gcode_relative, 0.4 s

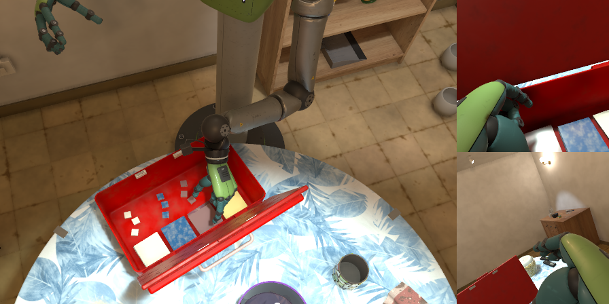R 540 -115 528, 10 93 -37, 96 1 30, 96, tips 15 -12 123, 21 106 124, 4 106 125, -13 107 122, -28 104 102. L 604 241 114, 44 -18 -88, -40 -92 -1, 53, tips 15 -1 125, 15 -93 125, 6 -44 74, -10 -40 66, -22 -39 59. Camera 1008 498 1310, -43 -21 -88, -51 86 4

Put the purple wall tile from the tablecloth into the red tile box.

T2 G91 G1 X-29.2 Y9.4 Z83.0 A-1.1 B-2.8 C2.2 S52.2
T2 M100 (little) 0.8 0.1 1.1
